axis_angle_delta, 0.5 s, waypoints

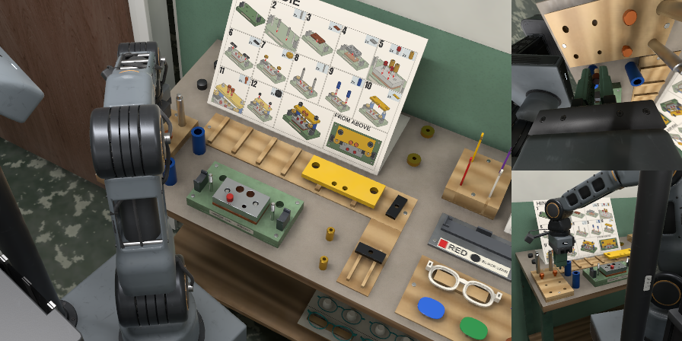R 307 278 107, 0 1 -100, 98 22 0, 12. Base. Camera -248 -487 1152, 47 41 -78, 67 -74 1

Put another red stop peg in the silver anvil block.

position: 1.6 -17.8 1.6; rotation: -1.00 0.09 -0.03 0.4; gripper: 0.0
base: 0.0 0.0 0.0
